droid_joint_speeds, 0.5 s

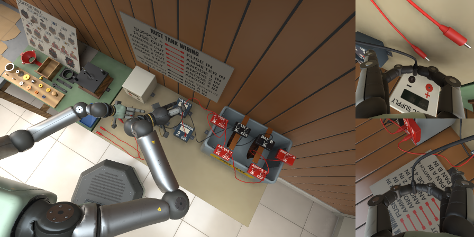R joints 33 59 -42 118 -62 -100 -11, 579 -454 1085, 66 -70 -29, 11 47 -88, 6, tips 0 -14 128, 23 78 145, 0 9 132, -23 77 146. L joints 28 -2 -46 69 -30 -53 -16, 570 -151 798, 35 -39 -85, 16 92 -35, 5, tips 0 13 128, 23 -87 141, 0 -9 130, -23 -84 143. Torso joints 821. Base. Camera 289 -516 1969, 26 8 -96, 26 -96 -1

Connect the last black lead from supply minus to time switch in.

[0.09, 0.03, -0.17, -0.20, -0.21, 0.04, -0.14, 1.00, 0.000, 0.000, 0.000, 0.000, 0.000, 0.000, 0.000, 0.000, 0.000, 0.000, 0.000, 0.000, 0.16, -0.07, -0.01, -0.29, -0.08, 0.15, -0.16, 1.00, 0.000, 0.000, 0.000, 0.000, 0.000, 0.000, 0.000, 0.000, 0.000, 0.000, 0.000, 0.000, 0.000, 0.000, 0.000, 0.000]
